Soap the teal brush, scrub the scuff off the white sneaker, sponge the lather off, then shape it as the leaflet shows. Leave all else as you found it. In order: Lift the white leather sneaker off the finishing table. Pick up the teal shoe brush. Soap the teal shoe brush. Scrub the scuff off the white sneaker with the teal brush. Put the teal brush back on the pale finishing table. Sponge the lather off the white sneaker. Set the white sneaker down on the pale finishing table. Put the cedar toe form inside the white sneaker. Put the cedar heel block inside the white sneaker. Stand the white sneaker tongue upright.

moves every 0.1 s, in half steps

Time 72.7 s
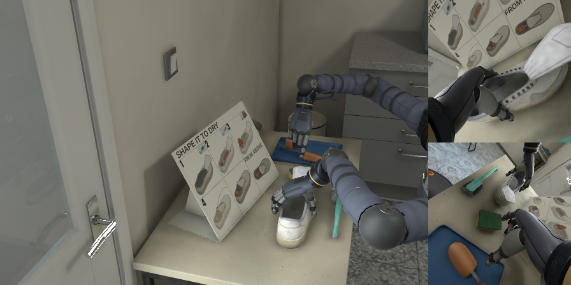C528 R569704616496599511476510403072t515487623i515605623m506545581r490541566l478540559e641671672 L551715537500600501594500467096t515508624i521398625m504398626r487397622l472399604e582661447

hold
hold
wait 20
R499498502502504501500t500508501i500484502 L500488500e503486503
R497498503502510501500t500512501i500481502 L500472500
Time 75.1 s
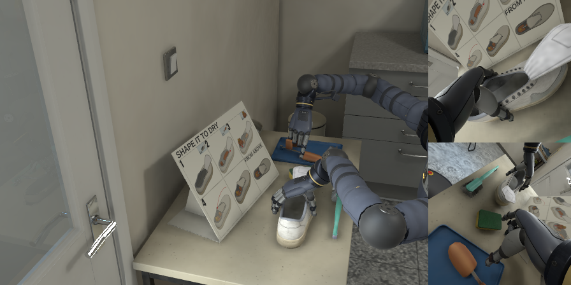C528 R569704616495599512475510404069t515489623i515603624m506544575r490541566l478540559e641671672 L551714537500600501594500467096t515508624i521398625m504398626r487397622l472399604e582660447

R498498506504520501500t500513501i500483501 L500452500
R496498507504526501500t500513500i500487500 L500438500t500503499i500497499m500497499r500497500l500498499
R493496508506532502500t500513500i500494500 L498438499t500504499i500496499m500496499r500496500l500497499
R493496508506536502500t500513500i500494500 L498448496
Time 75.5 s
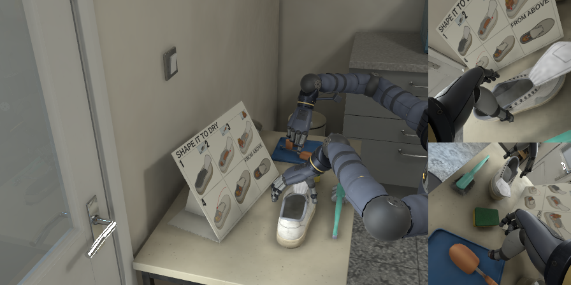C528 R568704617497599516458513410042t515506624i515582625m506544575r490541566l478540559e643670672 L551702536500600501594500467096t515510623i521395624m504396625r487395622l472396603e584655447

R493496508506536502500t500502500 L495464485m500498500
R492496509507536504500t500505500i500491500m500500498r500500499l501500499 L491478468
R492496509507536504500i500498500m500500499r500499500l501499501 L486480443l499498499e530502454
R494496510506536502500 L483476422e541504441
